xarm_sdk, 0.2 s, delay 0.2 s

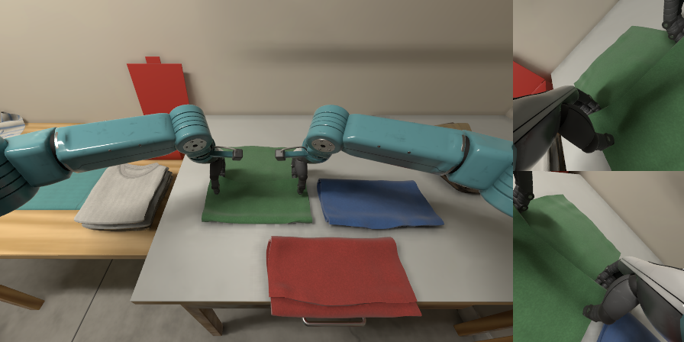R 555 -116 873, -22 0 -98, 98 -1 -22, 39, tips 15 19 124, 21 75 125, 4 73 125. L 555 106 873, -22 0 -98, -98 0 22, 40, tips 15 -20 124, 21 -75 125, 4 -74 125. Base. Head 0 45. Camera 176 0 1299, 71 0 -71, 0 -100 0
right.set_servo_cartesian([554.9, -115.9, 873.3, -167.5, 0.2, 89.7])
right.set_gripper_position(349)
right.move_thumb(15.1, 19.4, 124.1)
right.move_index(21.2, 74.7, 124.9)
right.move_middle(4.1, 72.9, 125.3)
left.set_servo_cartesian([555.1, 106.0, 872.9, 167.3, 0.0, -90.1])
left.set_gripper_position(351)
left.move_thumb(15.4, -19.5, 124.4)
left.move_index(21.3, -74.6, 125.3)
left.move_middle(4.3, -73.7, 125.2)
base.move(0.0, 0.0, 0.0)
head.move(0.0, 45.0)

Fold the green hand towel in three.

right.set_servo_cartesian([559.9, -115.1, 872.9, -178.3, 0.2, 89.7])
right.set_gripper_position(339)
right.move_thumb(14.7, 19.6, 124.0)
right.move_index(21.2, 73.7, 125.6)
right.move_middle(3.9, 73.8, 125.3)
left.set_servo_cartesian([560.3, 106.2, 872.5, 178.2, 0.1, -90.1])
left.set_gripper_position(340)
left.move_thumb(15.2, -19.8, 124.0)
left.move_index(21.1, -73.6, 125.5)
left.move_middle(4.3, -73.2, 125.1)
head.move(0.0, 44.8)
